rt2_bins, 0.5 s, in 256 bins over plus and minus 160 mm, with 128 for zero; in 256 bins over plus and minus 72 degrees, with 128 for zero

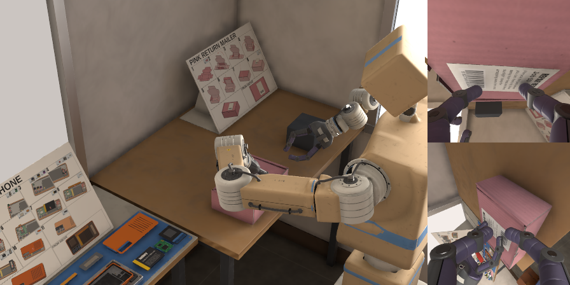R 410 -135 926, 64 51 -57, -65 -4 -76, 14, tips 0 -15 146, 0 15 147. L 473 -12 890, 12 -66 -74, 99 17 1, 46, tips 0 34 147, 0 -29 147. Base. Camera -371 1386 2135, 48 -67 -57, -81 -58 0

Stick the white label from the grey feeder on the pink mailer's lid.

0 134 93 132 128 129 127 227 128 128 128 128 128 128 117 128 138 128 128 128 172 128 127 127 128 128 128 128 128 128
